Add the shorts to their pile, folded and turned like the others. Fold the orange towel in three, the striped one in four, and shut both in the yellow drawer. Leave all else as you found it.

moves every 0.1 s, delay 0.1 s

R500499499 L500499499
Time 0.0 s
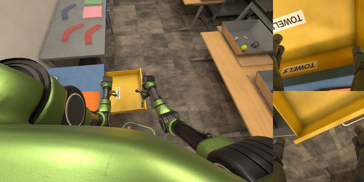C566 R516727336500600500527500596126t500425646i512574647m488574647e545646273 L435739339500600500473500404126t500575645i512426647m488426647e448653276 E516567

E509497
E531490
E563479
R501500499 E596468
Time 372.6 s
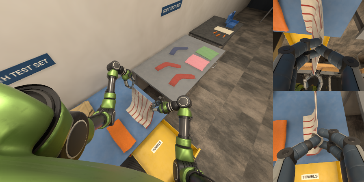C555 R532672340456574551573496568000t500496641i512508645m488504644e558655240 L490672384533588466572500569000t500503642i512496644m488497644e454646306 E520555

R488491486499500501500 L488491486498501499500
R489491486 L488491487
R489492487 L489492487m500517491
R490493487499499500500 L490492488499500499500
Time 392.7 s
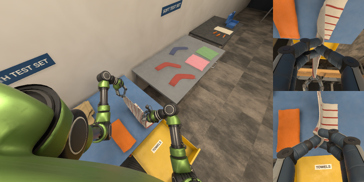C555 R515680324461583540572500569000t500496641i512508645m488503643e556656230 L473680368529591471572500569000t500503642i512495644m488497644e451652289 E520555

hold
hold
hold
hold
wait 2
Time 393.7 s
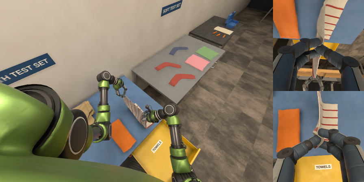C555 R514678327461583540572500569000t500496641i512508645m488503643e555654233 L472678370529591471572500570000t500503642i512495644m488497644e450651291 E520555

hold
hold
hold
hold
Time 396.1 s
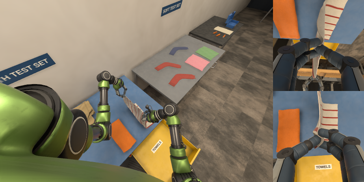C555 R514678327461583540572500569000t500496641i512508645m488503643e555654233 L472678370529591471572500570000t500503642i512495644m488497644e450651291 E520555

hold
hold
hold
hold
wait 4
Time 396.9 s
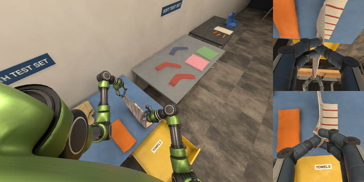C555 R514678327461583540572500569000t500496641i512508645m488503643e555654233 L472678370529591471572500570000t500503642i512495644m488497644e450651291 E520555

hold
hold
hold
hold
hold
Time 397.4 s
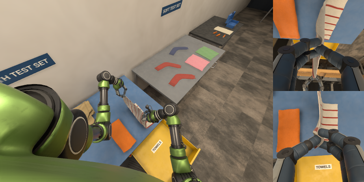C555 R514678327461583540572500569000t500496641i512508645m488503643e555654233 L472678370529591471572500570000t500503642i512495644m488497644e450651291 E520555

hold
hold
R498502496 L499501497
R496505494500501500500 L498504496500501501500
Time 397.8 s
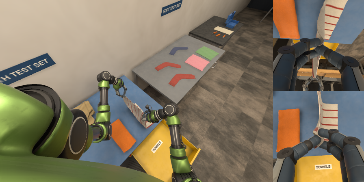C555 R514678327461583540572500569000t500496641i512508645m488503643e555654233 L472678370529591471572500570000t500503642i512495644m488497644e450651291 E520555

R494508491 L496507494
R493509490500502500500 L495509493501502501500
R492510489 L495510492
R491511488500502499500 L494511491501502501500
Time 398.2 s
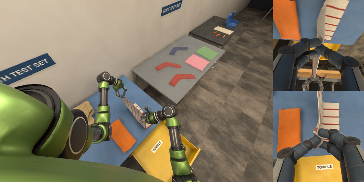C555 R513683322462583541573500568000t500496641i512508645m488503643e556656227 L472683367527592471573500568000t500503642i512495644m488497644e451653287 E520555

R490512488 L494512491501502501500
R489514487499502500500 L493513491501502501500
R490514487500502500500 L493514490501502501500
R489515487500502500500 L493515490501502501500
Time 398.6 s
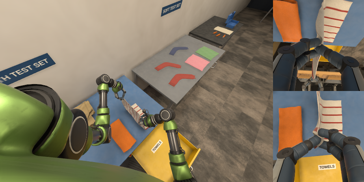C555 R509685321463583541574500567000t500496641i512508645m488503643e556654225 L468685366526592471574500567000t500503642i512495644m488497644e449652286 E520555

R489516487500502500500 L492515490501503501500
R489516487500502500500 L492516490
R490516487500502500500 L492516490501502501500
R490516488 L492516490
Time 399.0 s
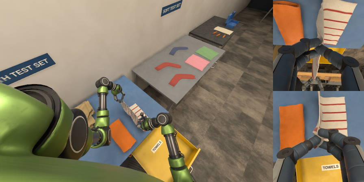C555 R505690317464584542576500565000t500496641i512508645m488503643e557654221 L466690363525593471576500565000t500503642i512495644m488497644e449653283 E520555

R490516488501501501500 L493515491
R491516488501501501500 L493515491500501500500
R491515489501501501500 L493515491500502500500
R492514490501501501500 L493514491
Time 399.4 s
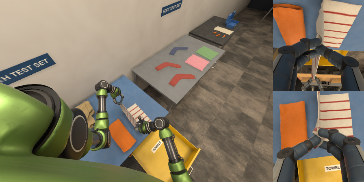C555 R502696314465583543577500564000t500496641i512508645m488503643e558653218 L463696361524593471577500564000t500503642i512495644m488497644e449653280 E520555

R493513491501501501500 L493513492
R494513492501501501500 L494512493
R494511493 L495511494
R495509494501501501500 L496509494500501500500
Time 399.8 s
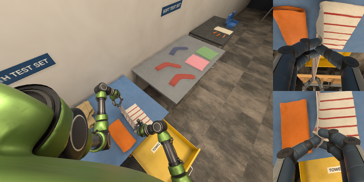C555 R500700311464582544578500563000t500496641i512508645m488503643e559653215 L461700359524593471578500563000t500503642i512495644m488497644e449653278 E520555

R497506495 L497506496
hold
hold
hold
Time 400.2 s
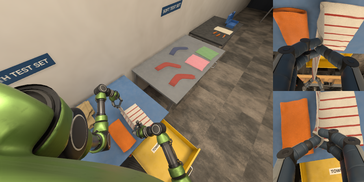C555 R499702310464582545578500562000t500496641i512508645m488503643e560653215 L460702358524593471578500562000t500503642i512495644m488497644e449653278 E520555

hold
hold
hold
hold
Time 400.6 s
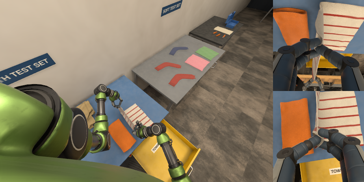C555 R499702310464582545578500562000t500496641i512508645m488503643e560653215 L460702358523593471578500562000t500503642i512495644m488497644e449653278 E520555

hold
hold
R500499499
Re500504500 Le500504500
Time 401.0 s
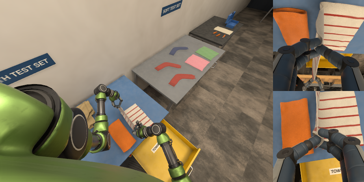C555 R499702310464582545578500562000t500496641i512508645m488503643e560653215 L460702358523593471578500562000t500503642i512495644m488497644e449653278 E520555

Re500507500 L500498499e500507500
Re500512500 Le500512500
R500499498e500516500 Le500516501
Re500520500 Le500519502
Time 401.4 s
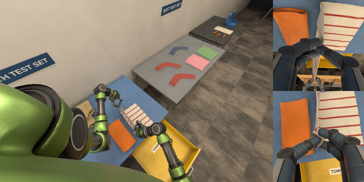C555 R498701310464582545578500562000t500496641i512508645m488503643e560655214 L460701358523593471578500563000t500503642i512495644m488497644e449655278 E520555

R500498499e500523501 Le500522502
Re499525502 Le500524503
Re499527503 Le499526504
R500499499e499528503 Le499527505
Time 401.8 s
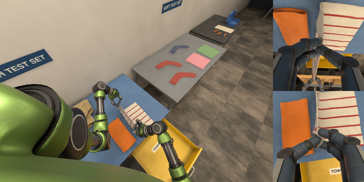C554 R500695308464582544577500563000t500496641i512508645m488503643e563657213 L461695355524593471577500564000t500503642i512495644m488497644e451657276 E520555

Re499529504 Le499527506
Re499528504 L501499499e499527506
Re498527505 Le499525507
R500500499e498525505 Le499523507
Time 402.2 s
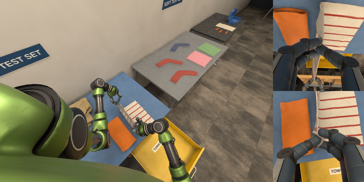C555 R500691305464582544578500563000t500496641i512508645m488503643e562661211 L462691352524593471577500563000t500503642i512495644m488497644e451661275 E520555

Re498522505 Le499520506
Re498519505 L500500498e499517506
Re499515504 Le499514505
L500500499
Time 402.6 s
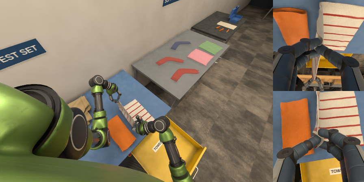C555 R499680306464582545578500562000t500496641i512508645m488503643e559657213 L461680354523593471578500562000t500503642i512495644m488497644e449657279 E520555

hold
hold
hold
hold
hold
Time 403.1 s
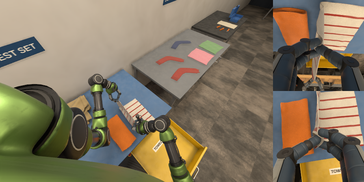C555 R502680307464582545578500563000t500496641i512508645m488503643e563658215 L464680355524593471578500563000t500503642i512495644m488497644e452657280 E520555

R502502500 L502501500500500501500
R504504501500500501500 L504503501
R506505502499500501500 L505505501499500502500
R507505503499499502500 L506505502498499502500
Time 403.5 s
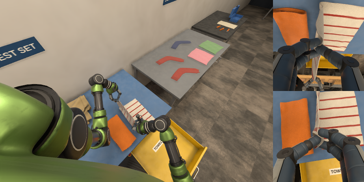C555 R503681308463582544578501563000t500496641i512508645m488503643e563658215 L465681355523593471578501563000t500503642i512495644m488497644e453657280 E520555

R507506503498499502500 L506506503498499502500
R508506504 L507506503498499502500
R508507504498500502500 L508506503499500502500
R509506505 L508506504499500502500
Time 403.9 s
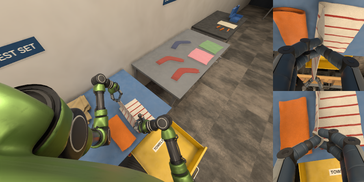C555 R505683310461582542577504563000t500496641i512508645m488503643e562658216 L467683357521593468577504563000t500503642i512495644m488497644e453657282 E520555

R509506505498500502500 L509506504498500503500
R510506506499500502500 L509506505
R510507506498500503500 L510507506498499503500
R510507506498500503500 L510506506498500503500
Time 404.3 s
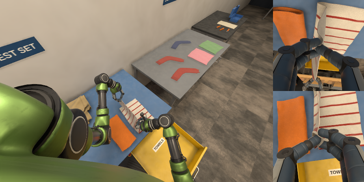C555 R508685312459582541577507563000t500496641i512508645m488503643e561659217 L469685358518592466577508563000t500503642i512495644m488497644e454657284 E520555

R511507507498500503500 L511506507498500503500
R511506507499500504500 L511506507497500503500
R512506508499500504500 L512506508497500502500
R512506508499500504500 L512506508497500503500
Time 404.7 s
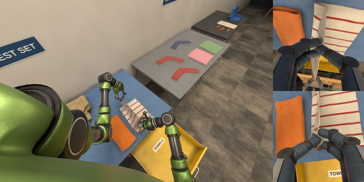C555 R512688314456581539577512563000t500496641i512508645m488503643e560659219 L473688361515592463577512563000t500503642i512495644m488497644e454656287 E520555

R512506508498500504500 L512506509497500503500
R512506509498500504500 L512506508497500503500
R512506508498500504500 L512506509497499503500
R513507508498501504500 L512506508497499503500
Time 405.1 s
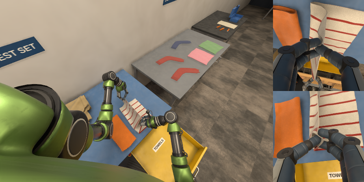C555 R515690317452579537576517563000t500496641i512508645m488503643e559659222 L477690364512591460576517562000t500503642i512495644m488497644e456655291 E520555

R512507508498501504500 L512507508497500503500
R512509508498501504500 L512508509498500503500
R512509508498500504500 L512509508498500503500
R512510508498500504500 L512509508497500503500
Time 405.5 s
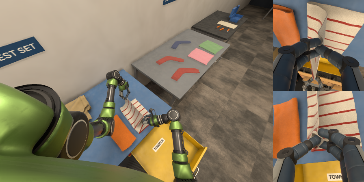C555 R519692320448578536575522562000t500497641i512508645m488503643e559659225 L480693367509590457575522562000t500503642i512495644m488497644e457653295 E520555

R512510508499500504500 L512509508497500503500
R512510508498501504500 L511510508497500503500
R512511508498501504500 L511510508497500503500
R511511508498501504500 L511511507497500504500
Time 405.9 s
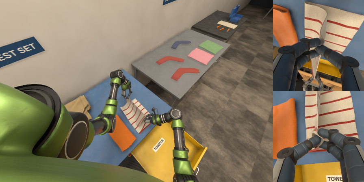C555 R520691322445576534575527561000t500497641i512508645m488503643e556654227 L481691369506588453575527561000t500503642i512495644m488497644e456647298 E520555

R511512507499500504500 L511511508497500504500
R511512507499500504500 L511512508498499503500
R511512507499500504500 L511512507498499503500
R510512507498501504500 L510512507497500503500
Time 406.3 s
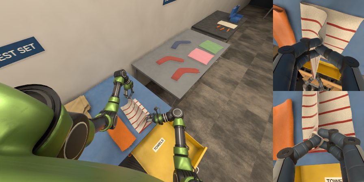C555 R523695324441574533573531560000t500497641i512508645m488503643e557654231 L485695371503587450573532560000t500503642i512495644m488497644e458645303 E520555

R509512506498501504500 L510512507497500503500
R510512506498501504500 L509512507497500503500
R509513506498500504500 L509512506498500503500
R509513506 L508512506498500503500
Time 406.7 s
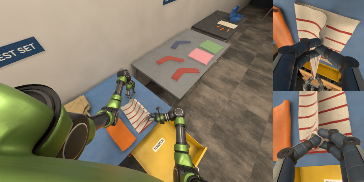C555 R526700327438572532572536559000t500497641i512508645m488503643e558654235 L488700374500585447572537559000t500503642i512495644m488497644e460642308 E520555

R508512506499500503500 L508512505498500502500
R508512505499501503500 L508512505498499502500
R507512504499501503500 L507512505498499502500
R507512504500501503500 L507512505
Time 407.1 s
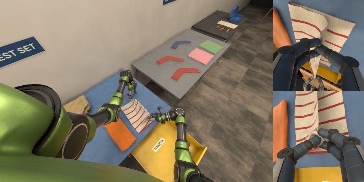C555 R529704329436570531571540558000t500497641i512508645m488503643e559653239 L490704376498583445571540558000t500503642i512495644m488497644e462639312 E520555

R506513504500501502500 L506512504498500502500
R506512504500501502500 L506512504i500518491
R506512504499500502500 L505511504498500502500
R506511503499500502500 L505511503
